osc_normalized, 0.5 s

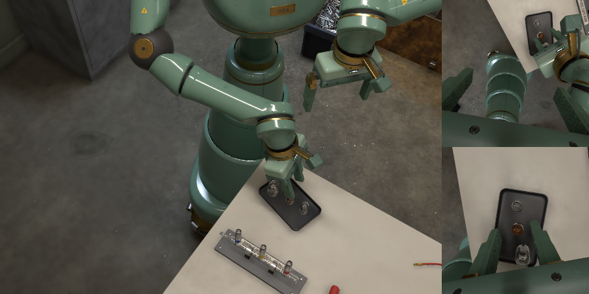R 466 -54 86, 25 24 -94, 71 -71 0, 40. L 411 21 310, 0 0 -100, 0 -100 0, 110. Camera 954 -367 1081, -53 15 -84, 25 97 1

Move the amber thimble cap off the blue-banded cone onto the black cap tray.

[-0.001, 0.003, 0.193, 0.000, 0.000, 0.000, 0.26, 0.000, 0.000, 0.000, 0.000, 0.000, 0.000, -1.00]
